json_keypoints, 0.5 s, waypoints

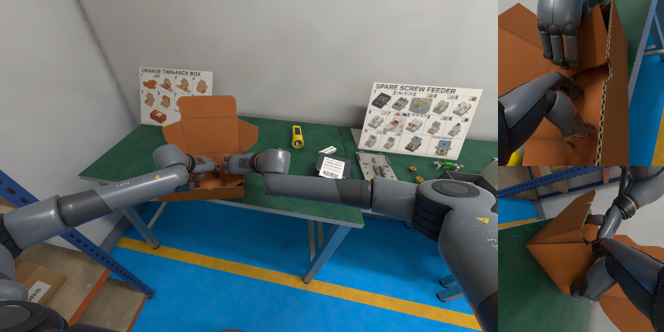R 632 135 857, 66 19 -73, -17 98 10, 48, tips 17 18 123, 27 85 124, 6 81 125, -15 77 121. L 592 256 821, 18 17 -97, -78 62 -3, 67, tips 18 -6 124, 27 -89 125, 6 -89 124, -16 -90 121. Base. Head 9 43. Camera 129 13 1353, 72 12 -68, 16 -99 0
{"right": {"points": [552.8, 112.3, 944.3, 637.4, 101.2, 853.3, 625.6, 168.3, 859.9], "thumb": [17.2, 18.2, 123.0], "index": [27.1, 85.3, 124.2], "middle": [5.6, 80.8, 124.6], "ring": [-15.3, 77.0, 121.0]}, "left": {"points": [571.1, 234.9, 936.9, 558.4, 282.7, 819.3, 626.4, 228.9, 822.0], "thumb": [17.6, -5.6, 123.7], "index": [27.4, -89.1, 125.2], "middle": [5.6, -88.7, 124.4], "ring": [-16.5, -90.5, 121.1]}, "base": [0.0, 0.0, 0.000], "head": [0.159, 0.750]}

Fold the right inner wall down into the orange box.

{"right": {"points": [557.7, 108.5, 929.9, 640.1, 99.4, 839.0, 631.4, 152.9, 841.9], "thumb": [17.2, 18.3, 123.5], "index": [26.8, 79.2, 124.9], "middle": [5.6, 81.1, 124.5], "ring": [-14.8, 76.8, 121.0]}, "left": {"points": [570.9, 236.6, 924.7, 557.7, 284.3, 807.0, 625.9, 230.3, 809.6], "thumb": [17.3, -6.1, 123.5], "index": [27.4, -88.9, 124.2], "middle": [5.6, -89.5, 124.4], "ring": [-16.9, -90.2, 121.1]}, "head": [0.162, 0.749]}
